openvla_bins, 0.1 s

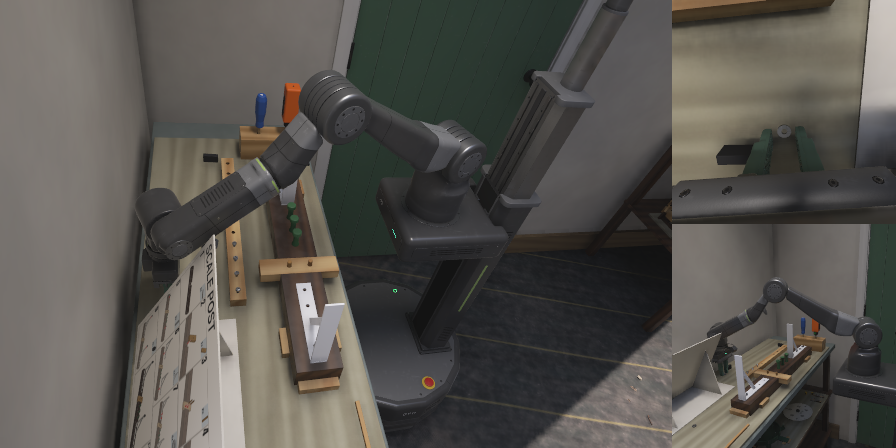R -357 138 999, -17 70 69, 21 71 -67, 26. Base. Camera 871, 17 -70 -69

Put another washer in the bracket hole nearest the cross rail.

128 128 128 128 128 128 0 128 128 128
